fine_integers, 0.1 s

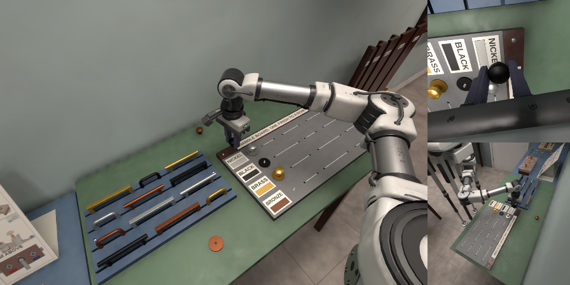R 724 -82 100, 0 0 -100, 99 14 0, 30. Base. Camera 310 203 613, 63 -32 -71, -53 -85 -8
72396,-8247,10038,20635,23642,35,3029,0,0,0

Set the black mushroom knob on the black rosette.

70493,-9832,10139,17030,26362,42,0,0,-6,-2
